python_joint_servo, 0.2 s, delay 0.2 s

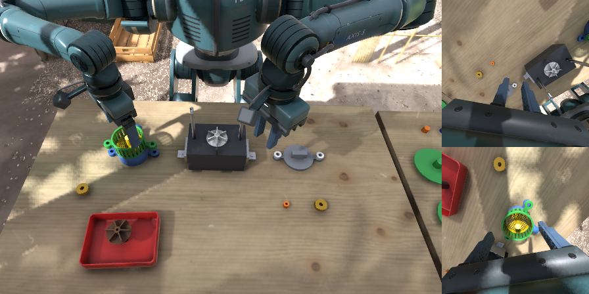R joints 108 55 -95 117 -78 93 -71, 398 -214 113, 2 0 -100, -73 -69 -1, 93. L joints 119 26 -102 86 117 -93 6, 474 102 194, -1 -1 -100, -79 -62 1, 27. Torso joints 266. Base. Camera 822 7 640, -58 1 -81, -1 100 2
right.servo_j([1.877, 0.952, -1.664, 2.039, -1.356, 1.624, -1.245])
right.gripper.move(0.093)
left.servo_j([2.083, 0.454, -1.789, 1.502, 2.039, -1.623, 0.105])
left.gripper.move(0.027)
torso.move(0.266)
base.move(0.000, 0.000, 0.000)

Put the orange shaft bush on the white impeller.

right.servo_j([1.875, 0.962, -1.664, 2.057, -1.350, 1.626, -1.260])
left.servo_j([1.952, 0.531, -1.879, 1.394, 1.921, -1.533, 0.008])
